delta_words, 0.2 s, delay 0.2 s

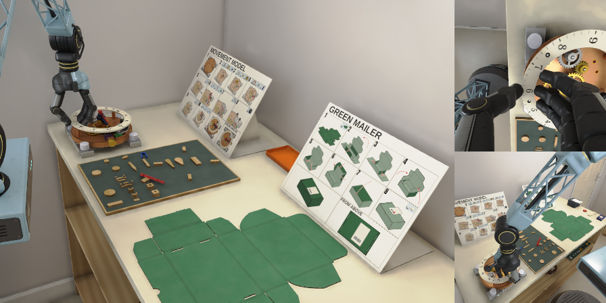R -484 709 1506, 0 100 0, 87 0 50, 17, tips 0 -24 175, 30 23 178, 0 16 177, -30 23 178. Base. Camera 804, 2 47 88, 100 -5 0

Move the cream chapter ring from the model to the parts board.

R right 1 up 7 near 1 tipaway 2 close 15t500529487i500483494m500483493r500483494 B500500500
